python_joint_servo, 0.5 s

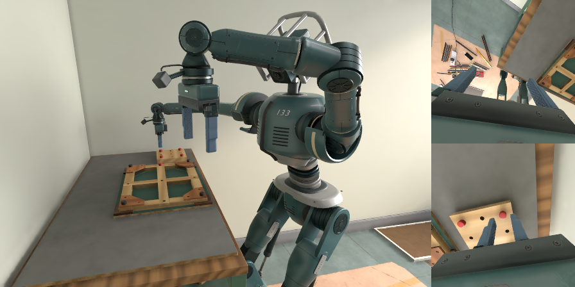R joints 66 84 -67 47 -90 87 -23, 323 -734 80, 0 0 -100, -26 -97 0, 32. L joints 137 29 -124 68 -51 99 -151, 511 234 366, 0 0 -100, 0 -100 0, 110. Torso joints 381. Base. Camera 753 777 529, -44 -85 -28, -88 47 -1
right.servo_j([1.146, 1.475, -1.176, 0.827, -1.578, 1.522, -0.394])
right.gripper.move(0.032)
left.servo_j([2.397, 0.508, -2.170, 1.184, -0.882, 1.732, -2.627])
left.gripper.move(0.110)
torso.move(0.381)
base.move(0.000, 0.000, 0.000)

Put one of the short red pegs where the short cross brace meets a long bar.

right.servo_j([1.123, 1.473, -1.185, 0.829, -1.561, 1.495, -0.391])
left.servo_j([2.397, 0.507, -2.170, 1.183, -0.882, 1.732, -2.628])
